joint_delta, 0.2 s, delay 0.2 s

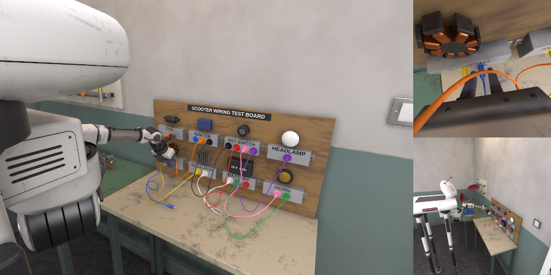R joints -68 96 103 83 -88 -46 -18, 880 263 101, 54 -1 -84, -1 -100 1, 26. Torso joints 628. Base. Camera 84 -361 563, 84 44 -30, 47 -88 3

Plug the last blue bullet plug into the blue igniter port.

R456526493563508514473500 B500500500
